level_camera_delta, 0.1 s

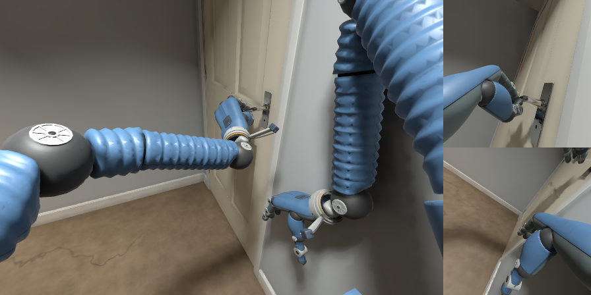R 217 610 453, 0 100 0, -40 0 92, 154, tips 26 -17 196, 37 167 199, 7 168 200, -22 168 194. L 104 281 794, 44 29 85, 61 59 -52, 3, tips 28 -62 196, 36 -84 199, 7 -98 199, -22 -86 194. Head -23 29. Camera 1267, 0 50 87, 100 0 0

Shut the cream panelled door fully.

R501501501500500500500 L507485508517503506497t502474489i500516492m501514496r500500500
